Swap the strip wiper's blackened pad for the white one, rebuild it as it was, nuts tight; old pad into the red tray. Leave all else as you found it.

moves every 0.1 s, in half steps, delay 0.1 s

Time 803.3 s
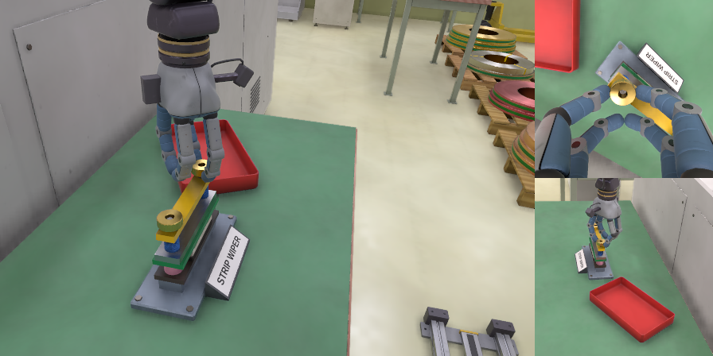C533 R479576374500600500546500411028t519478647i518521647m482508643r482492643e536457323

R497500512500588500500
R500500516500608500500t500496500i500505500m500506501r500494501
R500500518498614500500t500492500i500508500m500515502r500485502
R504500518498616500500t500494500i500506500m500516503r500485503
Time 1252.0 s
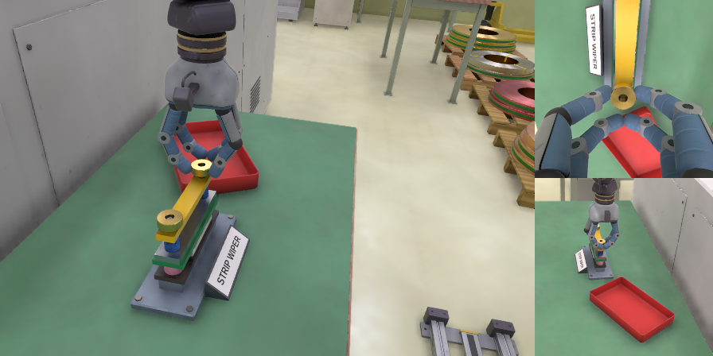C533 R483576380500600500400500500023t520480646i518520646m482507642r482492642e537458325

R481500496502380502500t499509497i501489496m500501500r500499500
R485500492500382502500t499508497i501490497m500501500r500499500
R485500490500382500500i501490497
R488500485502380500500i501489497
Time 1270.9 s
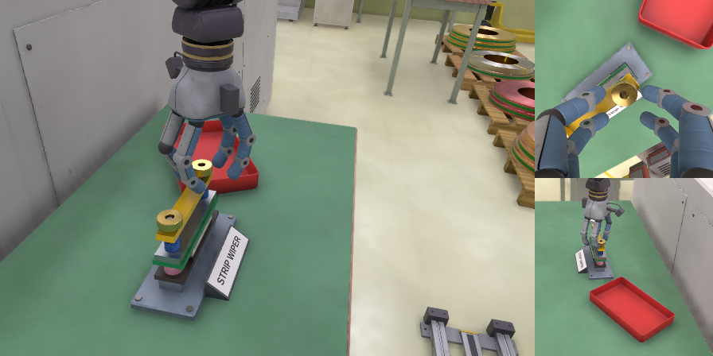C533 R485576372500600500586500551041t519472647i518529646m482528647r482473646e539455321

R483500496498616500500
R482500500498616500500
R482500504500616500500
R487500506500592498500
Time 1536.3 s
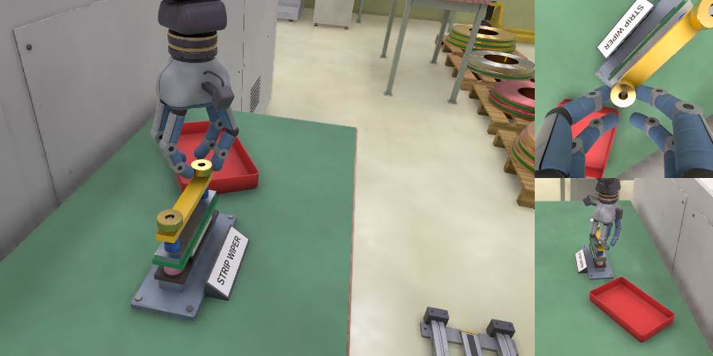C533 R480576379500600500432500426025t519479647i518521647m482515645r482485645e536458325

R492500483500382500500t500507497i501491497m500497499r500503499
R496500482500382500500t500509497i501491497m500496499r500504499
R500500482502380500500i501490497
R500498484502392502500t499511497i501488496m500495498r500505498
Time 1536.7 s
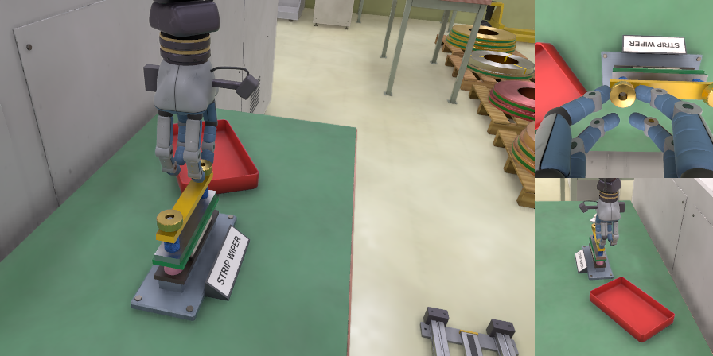C533 R479576376500600500498500400025t519479647i518520646m482513644r482487644e535458324

R505498487500416500500t499507498i501493498m500502500r500499500
R503500492500446500500i501493498
R501500494500474500500i501492498m500503501
Rt499505498i501495498m500503501r500496501
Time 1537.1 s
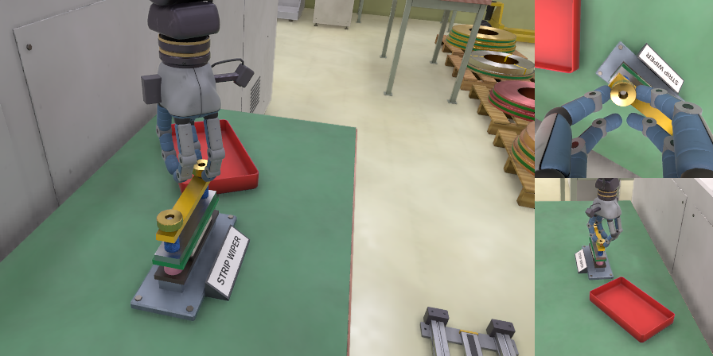C533 R480576373500600500557500418025t519479647i518520646m482512644r482488644e536457322

R500500500t499506498i501494498m500501501r500498501
Rt500508498i501492498m500499500r500501500
R500500500500504500500t500504499i500496499r500501500
R500500500500508500500t501500500i500500501m500499499
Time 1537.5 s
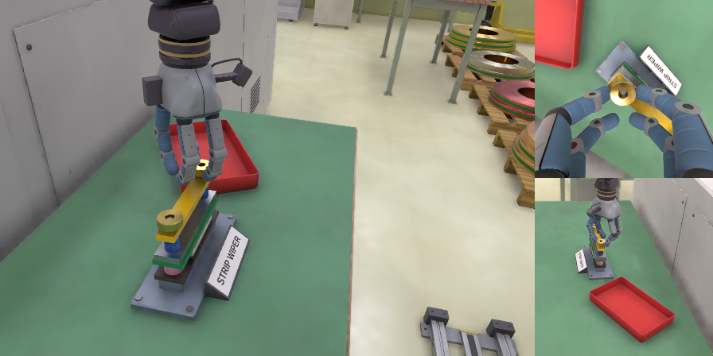C533 R480576373500600500557500418025t519479647i518520646m482513645r482487644e536457322

R498500502500520500500t500499500i500501500m500501500r500499500
R496500504500536500500t500499500m500502500
R497500508500560500500t500499500i500501500r500498500
R498500514498588500500t500499500i500501500m500503500r500498500
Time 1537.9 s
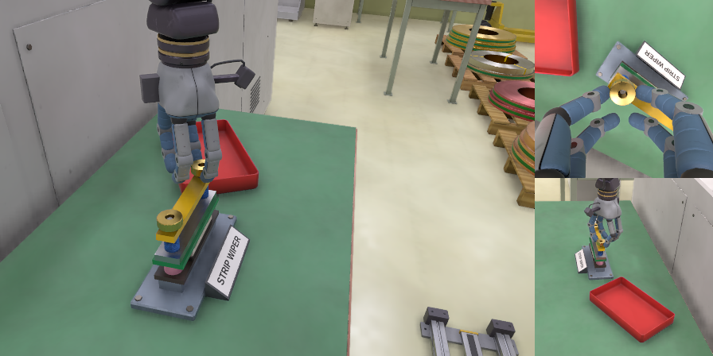C533 R479576374500600500536500407029t519477647i518522647m482514644r482486644e536457323

R498500516498606500500t500495499i500505499m500506500r500494500
R500500518498614500500t500494499i500507499m500511501r500489501
R504500516500616500500t500496500i500505500m500511502r500489502
R510502517500616500500t500499500r500491502
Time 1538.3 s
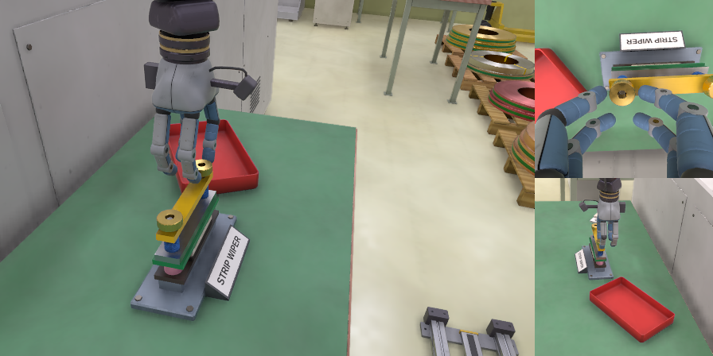C533 R479576378500600500460500408039t519472647i518527646m482523645r482477645e535458325

R512500513498614498500m500505501
R514500513498616500500
R515500508500616500500
R517500506500616500500r500499500
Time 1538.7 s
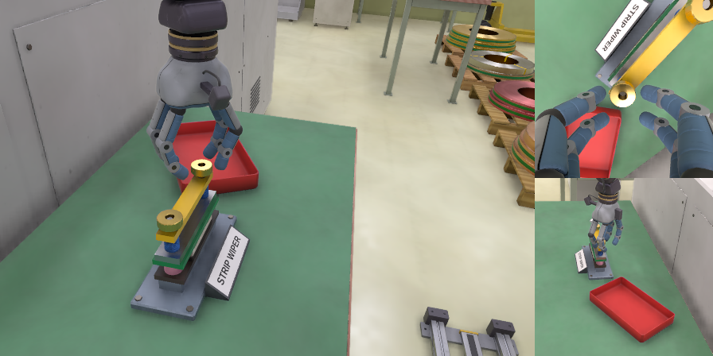C533 R482576380500600500406500466040t519472647i518528647m482527646r482473647e537458326

R516502502498614500500
R518500498498616500500
R517500494498616498500
R515500490500616498500
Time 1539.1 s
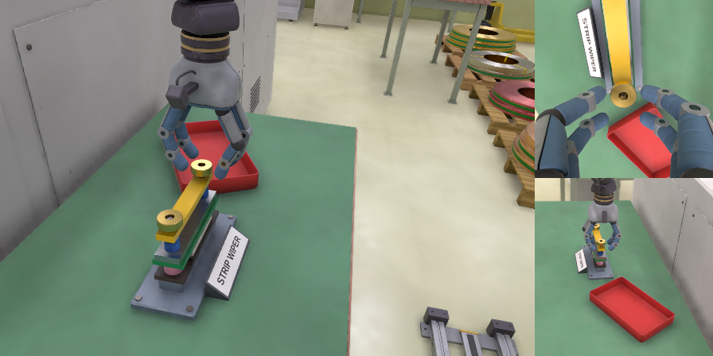C533 R485576380500600500410500544040t519472647i518528647m482528646r482472647e538457325

R513500488500614500500
R511498487500614500500
R507500489498592500500
R503502494498550500500
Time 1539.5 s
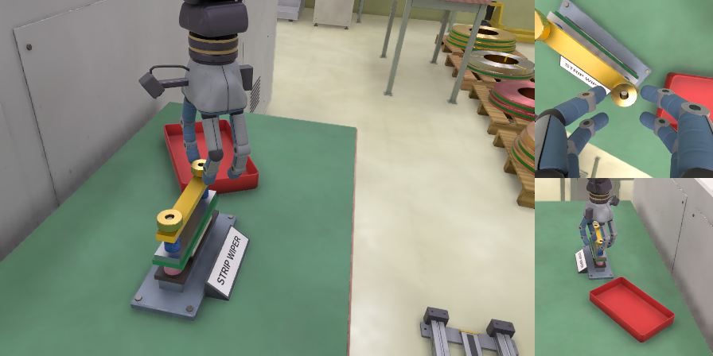C533 R487576377500600500465500594040t519472647i518528647m482528646r482472647e540456324

hold
R500500500
hold
Rt500504500i500497500m500497500r500503500
Rt500505500i500495500m500494500r500505500
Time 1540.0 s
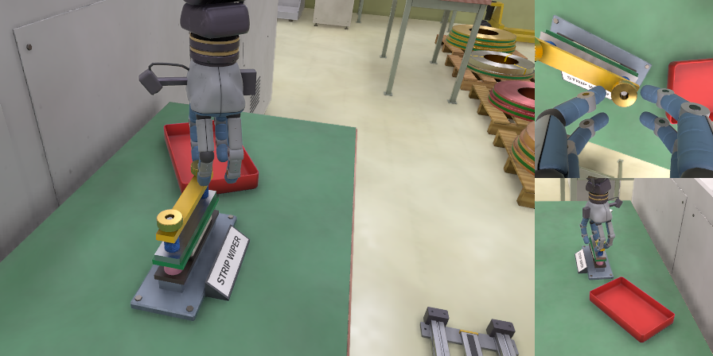C533 R488576377500600500471500596039t519473647i518527647m482527646r482472647e540456324

Rt500505500i500495500m500491500
Rt500505500i500495500m500496500r500505500
Rt500505500i500495500m500496500r500505500
Ri500499500m500497500r500505500
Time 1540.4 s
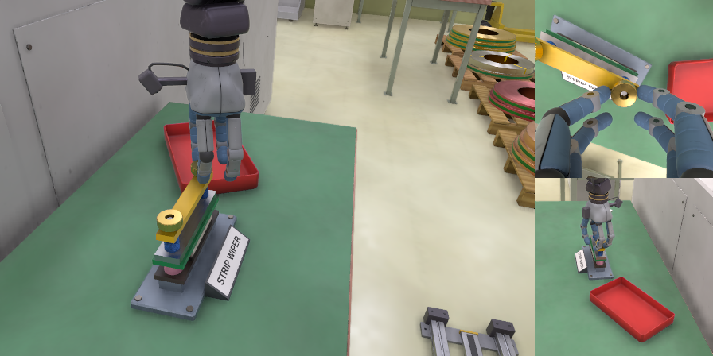C533 R488576377500600500471500596028t519479647i518522647m482521646r482478647e540456324

Rt500503499i500494499m500495499r500504499
Rt500507497i500488496m500490497r500509497
Rt500511495i500482493m500486494r500514494
Rm500488495r500512495
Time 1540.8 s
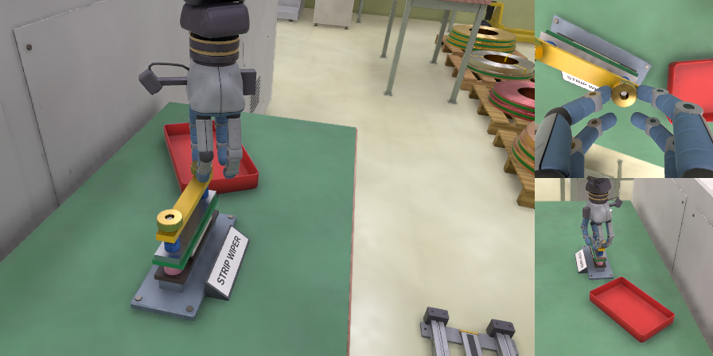C533 R488576377500600500471500596025t519480646i518521646m482511644r482487644e540456324

R500500500500494500500t499512496i500482494m500491497r500509497
R500498502500486500500r500504499
R498498504502468500500
R497500506502450500500m500497499
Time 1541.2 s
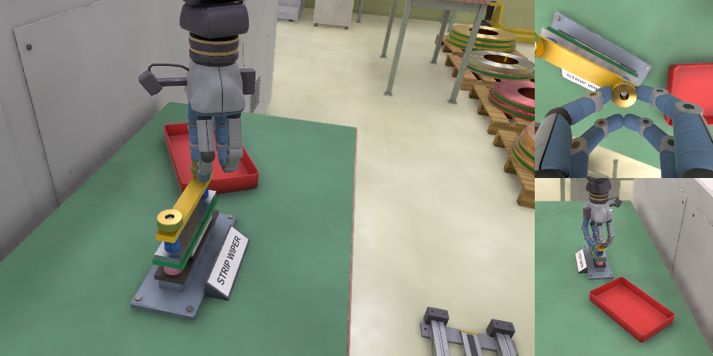C533 R487576377500600500465500594024t519481646i518521646m482506642r482493642e540456324

R495500509500428500500t500510497i500484495m500499500r500501500
R491500511500410500500t500509497i500486495m500501500r500499500
R489500511500398500500t500508498i500487496m500502501r500498501
R485500508502396500500t499507498i500489497m500503501r500497501
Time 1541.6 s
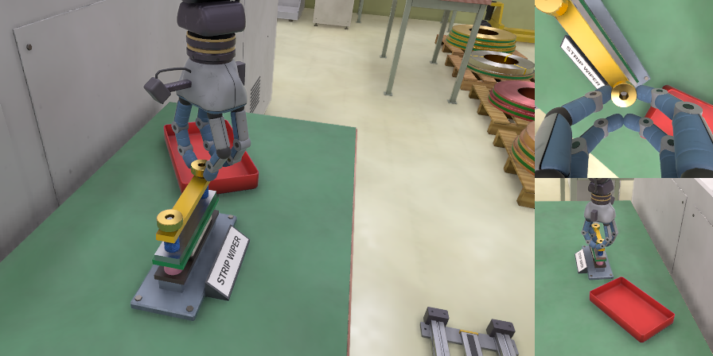C533 R486576379500600500423500563024t519481646i518521646m482507642r482492643e539456325

R487498508502396500500t499506498i500490497m500503501r500497501
R484500504500394502500i500492498m500503501r500497501
R484500502500394502500t499506498m500503501r500497501
R484500500502394500500i500493498
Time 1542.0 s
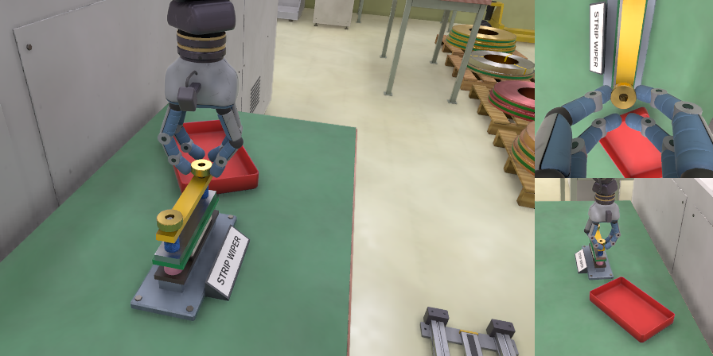C533 R483576380500600500401500486025t519480647i518520646m482510643r482488644e537458326

R483500496502396500500t499508497i500491497m500500501r500501500
R485500492500396500500t500509497i500489496m500498499r500503499
R487498491500396502500i500488497m500496499r500504499
R490498487502394502500t500510497
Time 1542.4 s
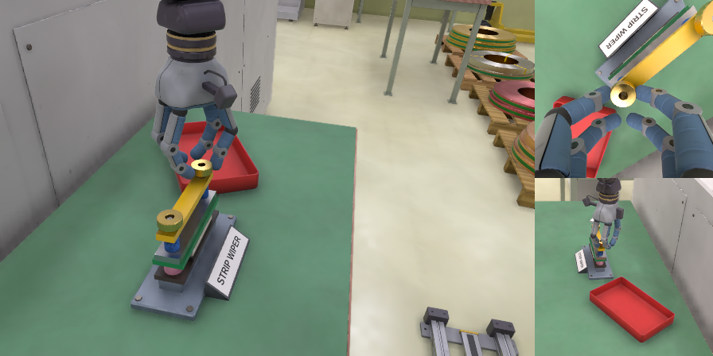C533 R480576379500600500435500424024t519480647i518520646m482509643r482490643e535458325

R490498487502394502500i500489496
R492500485502396500500t498509497i500490497m500501500r500499500
R498500482500396500500t499507498i500492497m500503501r500497501
R500500484500394500500t499506498i500493498m500505502r500495502
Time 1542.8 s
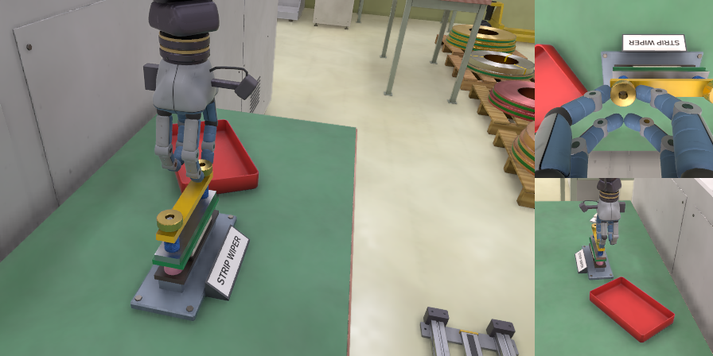C533 R479576376500600500503500400024t519479647i518520647m482508643r482490643e535458324

R500500484500404500500t499506498i501495498
R505500487500422500500t499505498m500504501r500496501
R505500491500448500500t499507498i501493498m500501500r500499500
R502500496500474500500t500510497i501489497m500496498r500504498
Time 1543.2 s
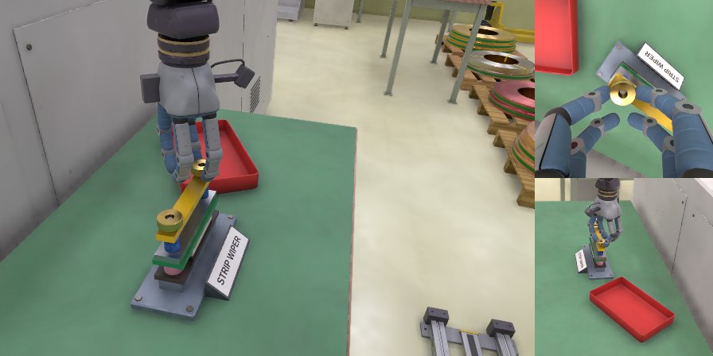C533 R480576373500600500555500416025t519479647i518520646m482513645r482486645e536457322

Rt500511496i501488496m500494497r500506497
Rt500513496i501486495m500492497r500508497
hold
R500500500500504500500t500506498i500493498m500499500r500501500
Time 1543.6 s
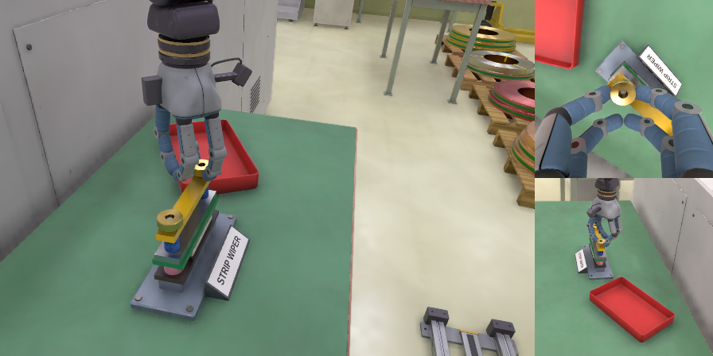C533 R480576373500600500558500419024t519480647i518520646m482507642r482492642e536457322

R500500500500508500500t500499500i500500501m500503501r500497501
R498500502500520500500i500501500m500504501r500496501
R498500504500536500500t500499500i500501500
R497500508500560500500i500501500m500503501r500497501
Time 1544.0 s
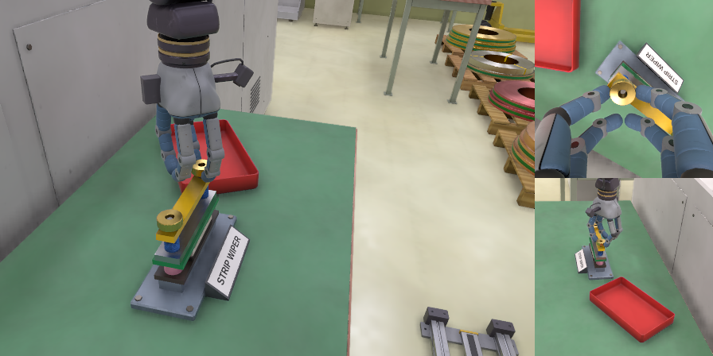C533 R479576374500600500546500411028t519478647i518521647m482509643r482489643e536457322

R498500514500588500500t500499499i500501499m500503500r500497500
R498500516498608500500t500496500i500505500m500506501r500494501
R502500518498614500500t500493500i500507500m500514502r500488502
R504500518500616500500t499494500i500506500m500514502r500487502
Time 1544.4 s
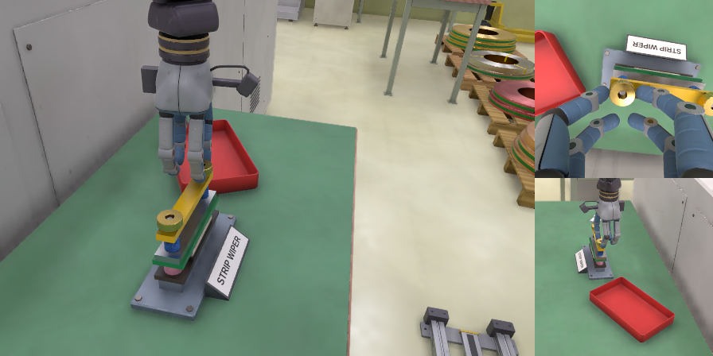C533 R479576377500600500479500402035t519474647i518525647m482515644r482484644e535458324

R508502515500616500500t499498500i500503500m500512502r500489502
R510502513500616500500
R514500513498616500500
R515500508498616500500m500502501
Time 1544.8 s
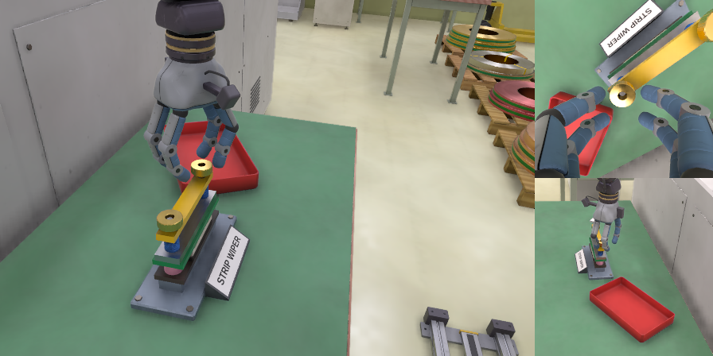C533 R480576379500600501421500439040t518471647i518528647m482526646r482473646e536458325

R519500506498616500500
R518500502498616498500
R518500498500616498500
R515500494500616500500
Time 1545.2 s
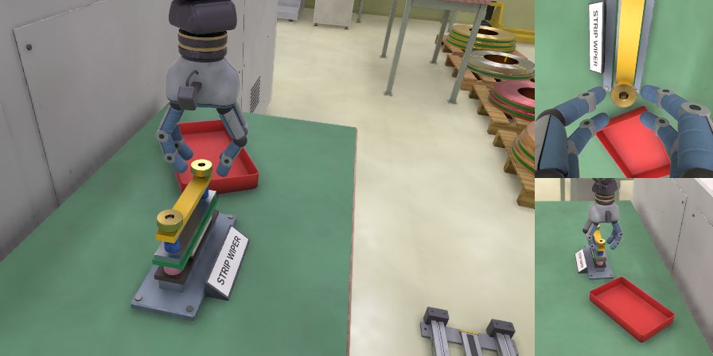C533 R484576380500600500403500526040t518472647i518528647m482528647r482473646e538457326

R515500490500616500500
R513500488498616500500r500499501
R509500487498616500500
R508500485500616500500
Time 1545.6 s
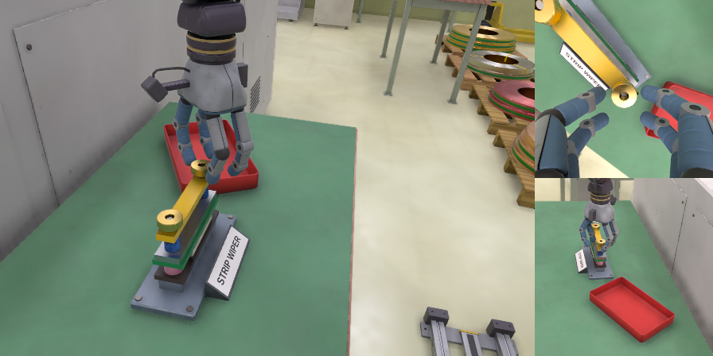C533 R487576378500600500444500583040t518472647i518528647m482528647r482472647e539456324

R504500483500616500500
R500500482498616500500
R498500482498616500500
R494500483498616498500
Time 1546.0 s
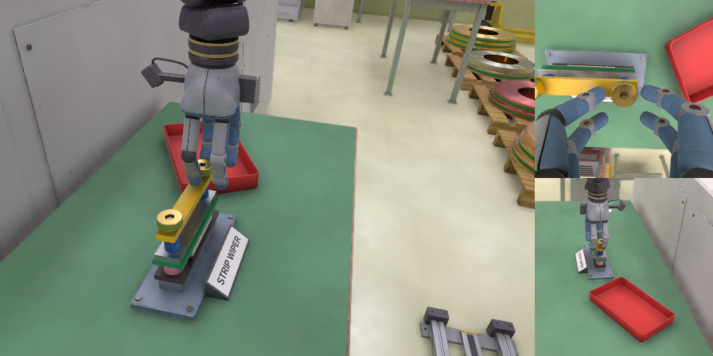C533 R487576374500600500531500595040t518472647i518528647m482528647r482472647e540455322

R490500485500616500500
R486502487500616500500
R485500490500616500500
R483500494498616500500
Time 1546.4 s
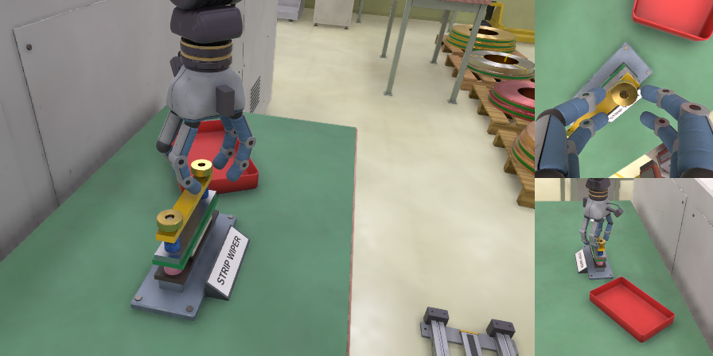C533 R485576372500600501590500543040t518472647i518528647m482528647r482472647e539455321

R484500498498616500500
R482500500498616500500
R482500504498616500500
R486500504500592500500
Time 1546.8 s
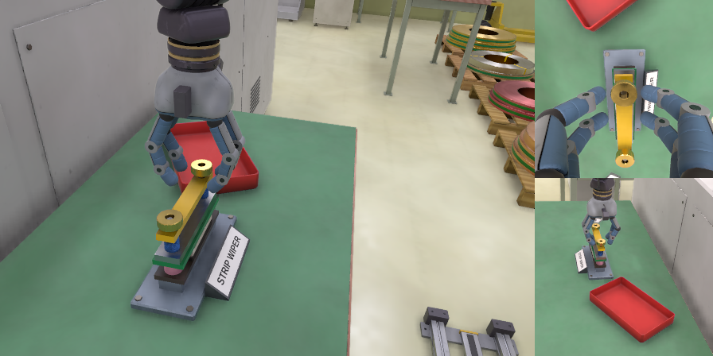C533 R482576371500600500596500473040t518472647i518528647m482528647r482472647e538455321

R494500503500548500500
hold
hold
R500502500
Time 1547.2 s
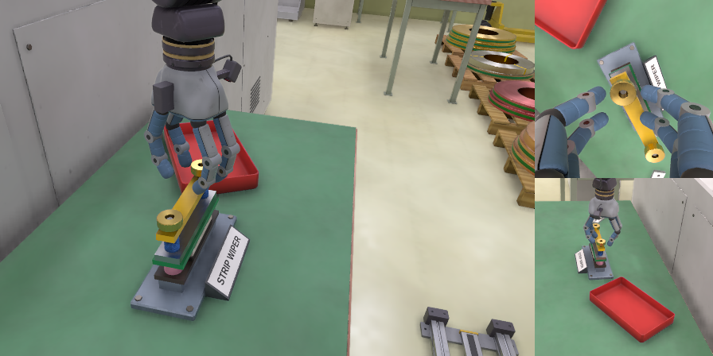C533 R481576372499600500583501445040t518472647i518528647m482528647r482472647e537456321

hold
Rt500502500i500498500m500498500r500503500
Rt500506500i500495500m500495500r500506500
Rm500495500
Rt500506500i500495500m500495500r500506500
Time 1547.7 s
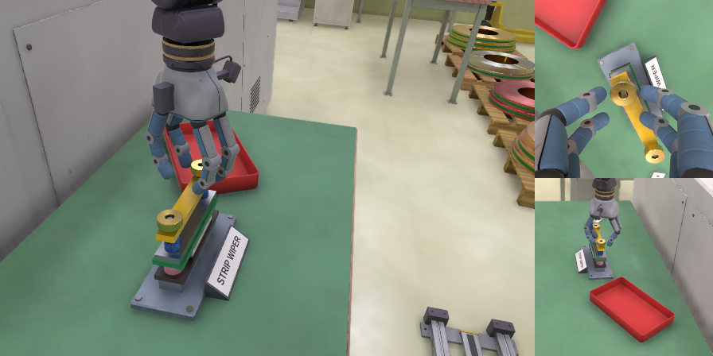C533 R481576372500600500583501445034t518475647i518525647m482526647r482475647e537456321

Rt500506500i500495500m500495500r500506500
Ri500495500m500495500
Rt500503499i500496499m500496499r500505499
Rt500507497i500490496m500491497r500509496
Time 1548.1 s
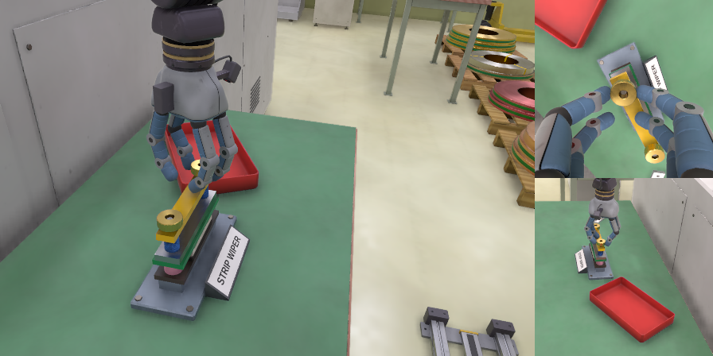C533 R481576372499600500583501445027t518479647i518522647m482521647r482481647e537456321

Rt500511495i500485494m500487495r500513494
R502500500500492500500
R504498500500478500500t500511496i500485495r500507497
R506498497500458500500
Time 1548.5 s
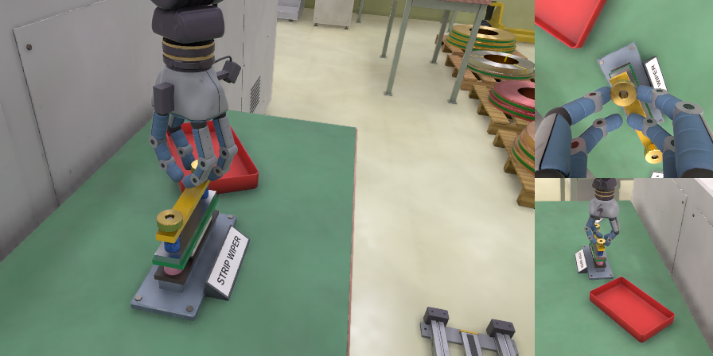C533 R481577372499600500586501448024t518480646i518520646m482508642r482493642e537456321

R510498497500438500500
R514498496502414500500
R516498498502394500500
R516500500502384500500
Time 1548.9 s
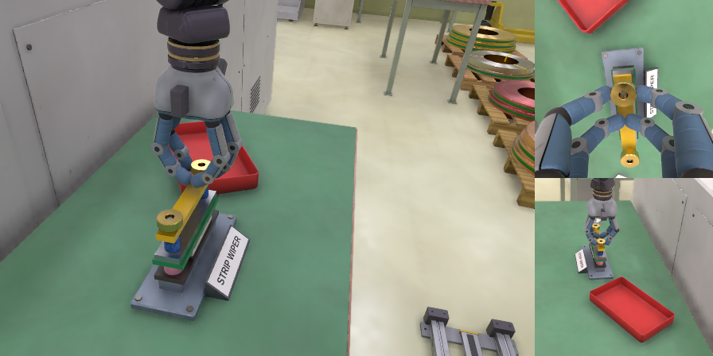C533 R483576372500600500599500485025t519480646i518520646m482508642r482494641e538455321

R517500506500382500500t500509497i500488496m500501500r500499501
R515500510500382500500i500487496
R512498515502380502500i500486495m500499500r500501500
R510500515502380500500m500499500r500501500
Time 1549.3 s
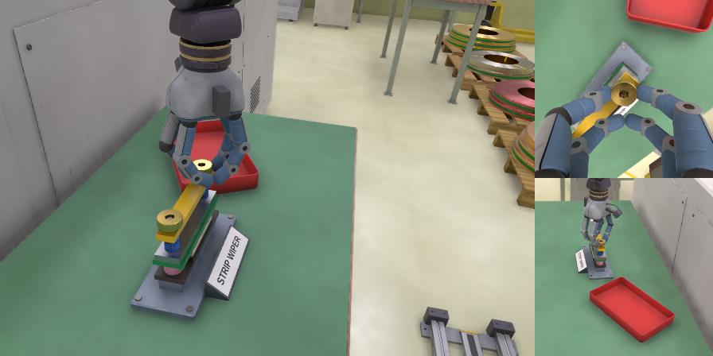C533 R486576373500600500573500569024t519480646i518521646m482509642r482493642e540455321

R508500515502380500500
R504500516500382500500
R500498518500382500500t499508497i501489496m500502500r500498500
R498500516500380500500i501487496m500501500r500499500
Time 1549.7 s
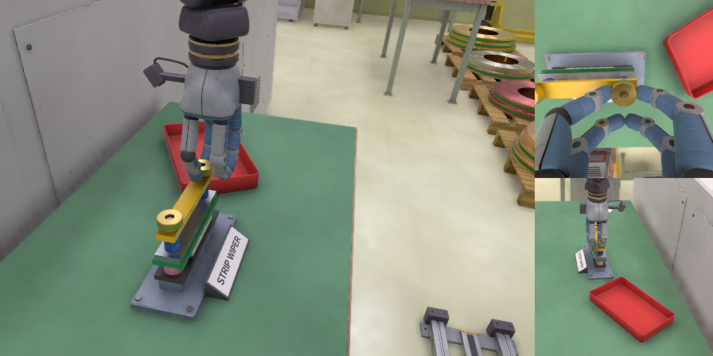C533 R487576376500600500499500600024t519480646i518521646m482508642r482493642e540455323

R496500517502380500500t499507498i501490497m500503501r500497501
R489500513502380500500t499509497i501486496m500499500r500501500
R487500514500382500500t499510496i501485495m500497499r500503499
R485500510500382500500t499507497i501490497m500501500r500499500
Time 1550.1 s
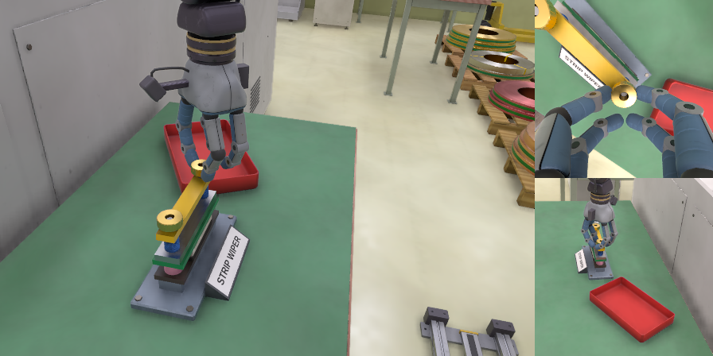C533 R486576379500600500425500566024t519480646i518521646m482510643r482492643e538457325

R485500508502380502500t499508497i502489496m500501500r500499500
R482500504502380502500t499509497i502488496m500500499r500500499
R482500500500380500500i502488496m500499500r500501500
R482498500502382500500t499509497i502488496m500498500r500502500
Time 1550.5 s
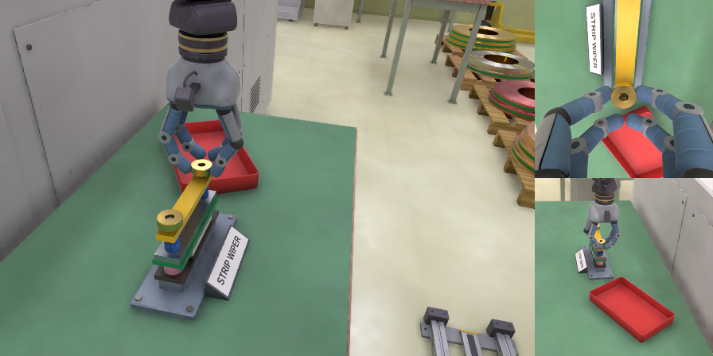C533 R483576380500600500401500490024t519480646i518520646m482509642r482492642e537458326

R483500494502382500500t499511496i502486495m500497499r500503499
R485498490502382502500i502486495
R486500485500380500500i502486495
R492500483500380500500i502486495
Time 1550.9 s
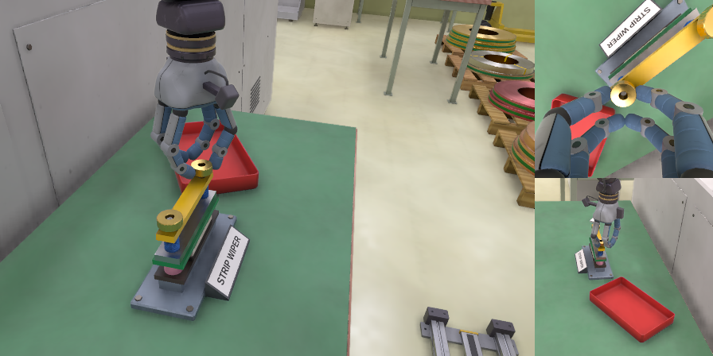C533 R480576378500600500440500420024t519480646i518520646m482508642r482494642e535458325

R492500483502380502500i502486495
R498500482502382502500t499509497i502489497m500501501r500499501
R498500482500386500500t499510497i502487496m500499500r500501500
R500500484500404500500t499511496i502486495r500502499
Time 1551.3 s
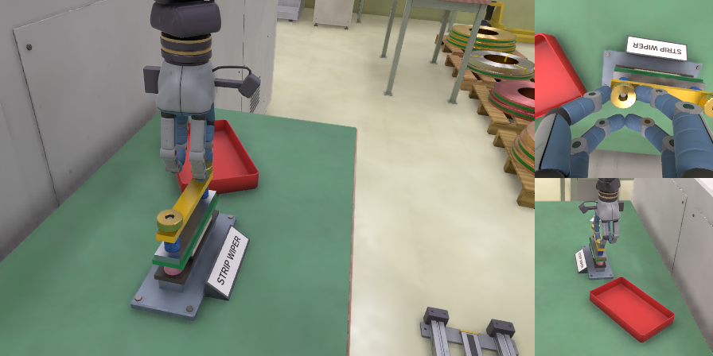C533 R479576375500600500518500402024t519480646i518520646m482508642r482493642e535457323

R505500489500428500500i502486495m500498499
R507500495500460500500i502486495
R504500498500484500500i502486495
Ri502486495
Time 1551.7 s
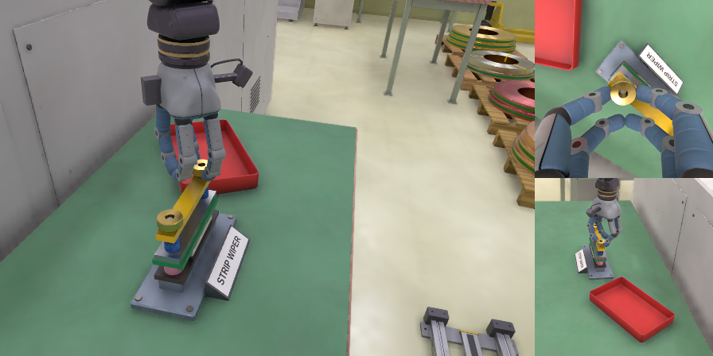C533 R480576373500600500558500418024t518480646i518520646m482508642r482494642e536457322

Ri502486495
Rt500509497i502490496r500501499
R500500500500506500500t500503499i501496499m500499500r500501500
R500500502500514500500t500499500i500501500m500501500r500499500
R498500504500528500500
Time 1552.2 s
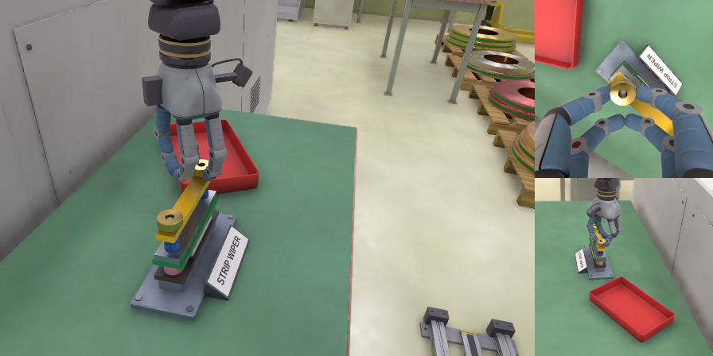C533 R480576373500600500557500418024t518479646i518520646m482508642r482494642e536457322

R497500506500544500500i500501500m500501500r500499500
R497500510500574500500t500499500i500501500m500502500r500498500
R498500514498598500500t500497500i500503500m500503500r500497500
R500500518498612500500t500493500i500507500m500511502r500489502
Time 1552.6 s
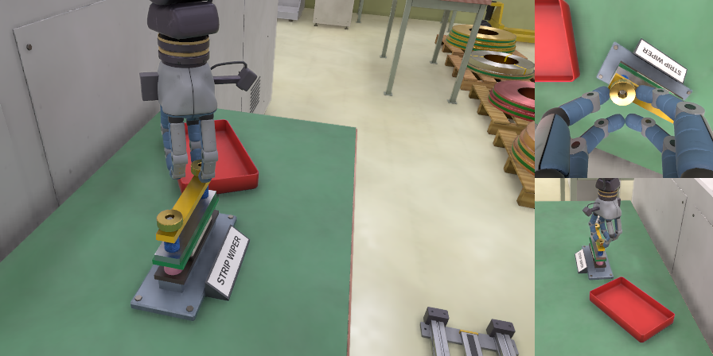C533 R479576375500600500519500402029t518477647i518522646m482509642r482492642e536457323

R502500518498614498500m500515503r500484503
R506500515500616498500t500497500i500504501m500514504r500484504
R510502515500616500500m500510503r500489503
R512500513500616500500t500501500r500494502
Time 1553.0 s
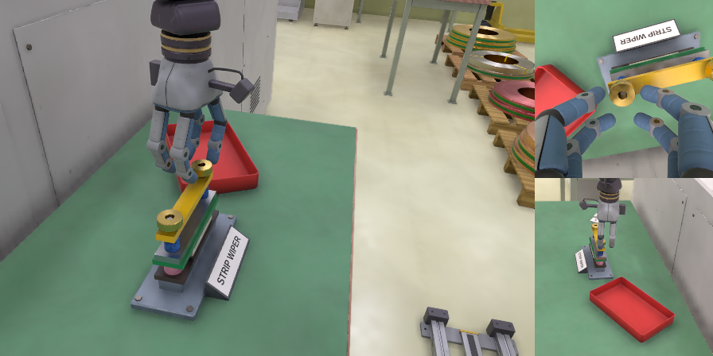C533 R480576378500600500443500418041t518471647i518528646m482524646r482477645e536458325

R513500511498614500500m500503500r500497501
R515500506498614500500m500502500
R519500504500616500500
R518500500500616500500r500499500
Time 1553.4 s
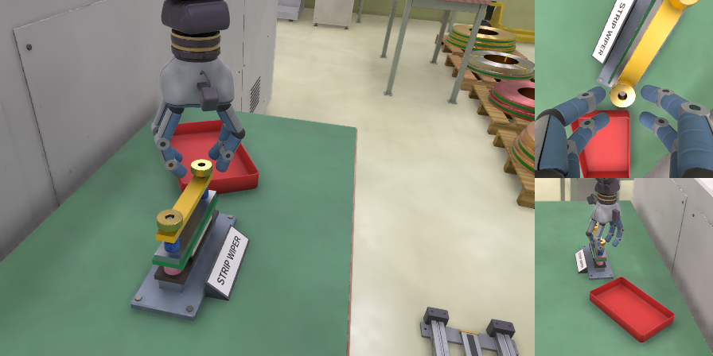C533 R483576380500600500401500484040t518472647i518528647m482528646r482473647e537458326

R518500498498614500500
R515500494498614500500
R513500490498616500500
R511500487500616500500
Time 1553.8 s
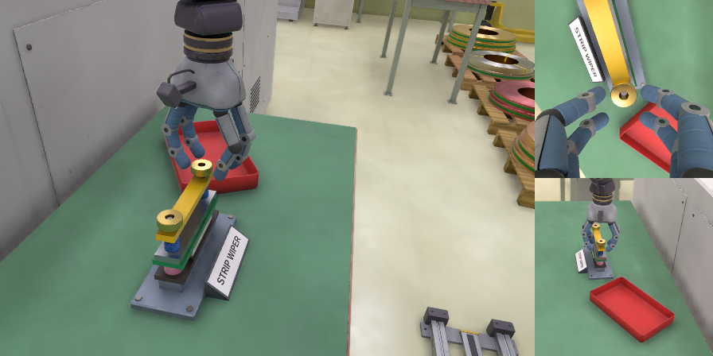C533 R486576379500600500420500560040t518472647i518528647m482528647r482472647e539456325

R509500487500608498500
R507500489498570498500
hold
hold
